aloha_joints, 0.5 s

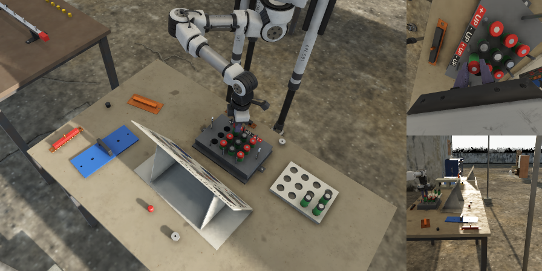R joints 62 95 -90 129 -86 87 -53, 613 21 897, 0 0 -100, 87 50 0, 25. Torso joints 623. Base. Camera 1340 180 1839, -54 -22 -81, -42 91 3
[1.074, 1.664, -1.566, 2.252, -1.495, 1.514, -0.919, 0.23, 0.623, 0.000, 0.000, 0.000]

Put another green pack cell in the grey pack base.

[1.072, 1.650, -1.596, 2.253, -1.525, 1.499, -0.916, 0.00, 0.623, 0.000, 0.000, 0.000]
